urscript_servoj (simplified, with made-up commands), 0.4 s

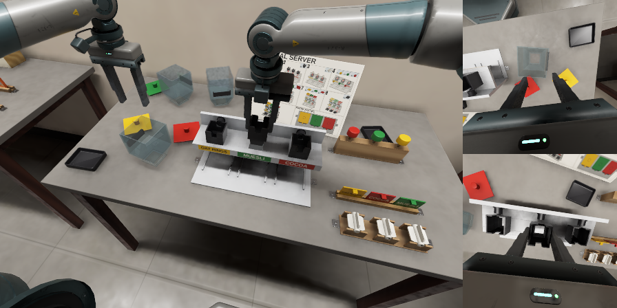R joints 104 7 -102 89 -83 79 80, 620 62 212, 12 0 -99, 1 -100 0, 53. L joints 99 60 -93 91 -86 95 32, 620 451 233, 0 0 -100, -1 100 0, 66. Torso joints 652. Base. Camera 132 22 634, 64 16 -75, 24 -97 0
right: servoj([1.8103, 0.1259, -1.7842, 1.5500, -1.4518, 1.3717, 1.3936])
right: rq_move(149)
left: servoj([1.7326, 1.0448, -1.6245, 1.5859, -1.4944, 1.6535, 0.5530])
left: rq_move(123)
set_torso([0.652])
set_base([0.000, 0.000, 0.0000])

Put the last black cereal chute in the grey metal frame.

right: servoj([1.7700, 0.1174, -1.8091, 1.5493, -1.4913, 1.3397, 1.4071])
right: rq_move(168)
set_base([0.000, 0.000, -0.0002])
